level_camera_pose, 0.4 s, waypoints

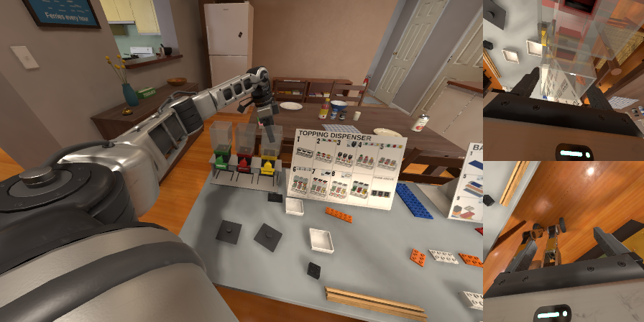R 347 318 -107, 0 100 0, 71 0 -71, 110. L 122 304 569, 34 94 -6, 18 -1 98, 86. Base. Head 45 38. Camera 578, 0 61 79, 100 0 0
R587580223500600500571500429110 L530576392534594494518499598086 B500500500 E500500

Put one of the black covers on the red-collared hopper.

L530562391533594495520499598086
